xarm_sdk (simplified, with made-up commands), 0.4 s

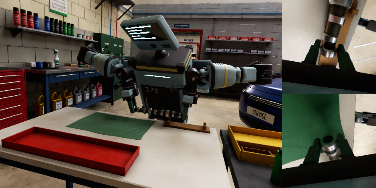R 386 -43 70, -20 21 -96, -97 -16 16, 39. L 343 227 74, -15 -11 -98, -97 -16 17, 39. Base. Camera 1301 417 354, -89 -41 -19, -43 90 6
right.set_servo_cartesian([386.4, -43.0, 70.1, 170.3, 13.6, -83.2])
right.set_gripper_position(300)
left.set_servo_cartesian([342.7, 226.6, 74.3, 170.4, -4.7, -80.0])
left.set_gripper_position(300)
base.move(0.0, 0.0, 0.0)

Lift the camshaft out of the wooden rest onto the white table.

right.set_servo_cartesian([420.2, -140.2, 69.3, 174.7, 13.5, -82.9])
right.set_gripper_position(0)
left.set_servo_cartesian([378.9, 134.0, 73.7, 174.3, -4.7, -81.2])
left.set_gripper_position(224)
base.move(-0.1, 0.1, 0.0)
